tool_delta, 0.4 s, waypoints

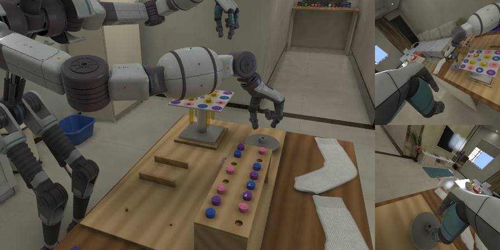R 267 465 917, 0 100 0, 99 0 14, 27, tips 21 26 154, 22 91 155, 9 55 93. L 160 225 1294, 1 100 0, -63 1 78, 17, tips 22 -32 153, 23 -85 155, 9 -54 93. Base. Camera 571, 0 45 89, 100 1 0

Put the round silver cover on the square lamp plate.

R501500555500499500500t500500500i500500500m500500500 L500500500500500500499t500500500i500500500m500500500 B500500500
